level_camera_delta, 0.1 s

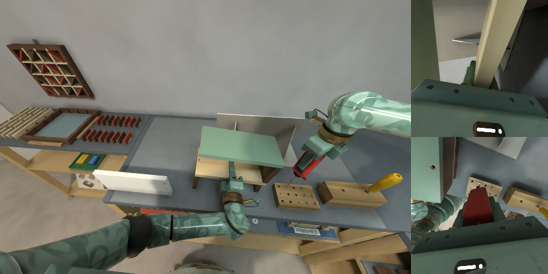R 336 404 276, 0 100 -1, 91 0 42, 42. L 102 518 337, 5 -1 100, -15 99 1, 18. Base. Head 5 46. Camera 626, 0 72 70, 100 0 0

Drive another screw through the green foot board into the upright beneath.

R499492499500500500490 L500500500500500501482 B500500500
